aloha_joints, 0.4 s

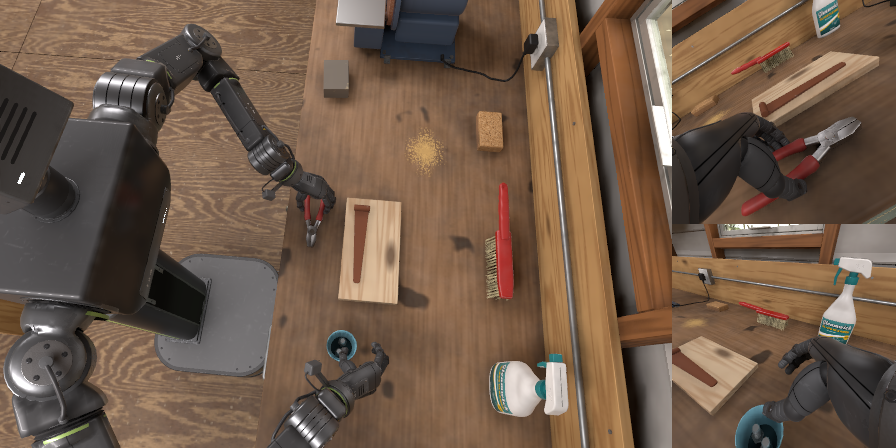R joints 66 63 -88 111 -110 26 -124, 504 -140 129, -10 61 -79, 99 16 0, 46, tips 12 10 104, 20 68 105, 5 68 105, -8 34 56, -18 33 50. L joints -6 61 -35 131 11 -51 70, 373 203 14, 4 -24 -97, -100 -2 -4, 47, tips 13 -7 104, 18 -66 105, 4 -68 105, -10 -69 102, -23 -68 92. Torso joints 802. Camera 458 -198 1020, -3 34 -94, 100 9 0
[-0.107, 1.063, -0.614, 2.286, 0.184, -0.896, 1.225, 0.58, 0.013, -0.007, 0.104, 0.018, -0.066, 0.105, 0.004, -0.068, 0.105, -0.010, -0.069, 0.102, -0.023, -0.068, 0.092, 1.160, 1.092, -1.529, 1.935, -1.921, 0.448, -2.169, 0.57, 0.012, 0.010, 0.104, 0.020, 0.068, 0.105, 0.005, 0.068, 0.105, -0.008, 0.034, 0.056, -0.018, 0.033, 0.050, 0.802]

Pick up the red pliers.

[-0.107, 1.061, -0.617, 2.280, 0.188, -0.895, 1.225, 0.37, 0.015, -0.042, 0.096, 0.017, -0.049, 0.102, 0.004, -0.059, 0.104, -0.010, -0.065, 0.102, -0.023, -0.065, 0.092, 1.161, 1.090, -1.529, 1.933, -1.918, 0.449, -2.171, 0.58, 0.012, 0.009, 0.104, 0.020, 0.068, 0.105, 0.005, 0.069, 0.105, -0.008, 0.034, 0.056, -0.017, 0.033, 0.050, 0.802]
